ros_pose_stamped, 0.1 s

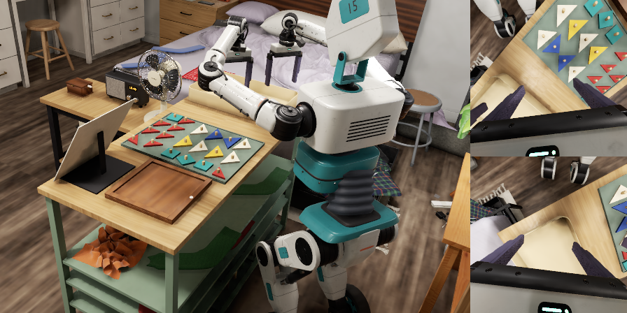R 544 -70 961, 0 0 -100, 0 100 0, 128. L 513 190 969, -3 2 -100, 2 100 2, 128. Base. Camera -965 1003 1687, 74 -43 -52, -46 -89 8
right_pose: {position: {x: 0.5441, y: -0.0700, z: 0.9612}, orientation: {x: 0.000, y: 1.000, z: 0.000, w: 0.000}}
right_gripper: {position: 0.1280}
left_pose: {position: {x: 0.5128, y: 0.1902, z: 0.9687}, orientation: {x: -0.010, y: -1.000, z: -0.010, w: 0.017}}
left_gripper: {position: 0.1280}
base: {forward: 0.0000, left: 0.0000, turn_left: 0.000}

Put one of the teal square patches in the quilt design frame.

right_pose: {position: {x: 0.5440, y: -0.0699, z: 0.9614}, orientation: {x: 0.000, y: 1.000, z: 0.000, w: 0.000}}
left_pose: {position: {x: 0.5105, y: 0.1913, z: 0.9357}, orientation: {x: -0.005, y: -1.000, z: -0.002, w: 0.007}}
base: {forward: -0.0002, left: 0.0000, turn_left: 0.000}
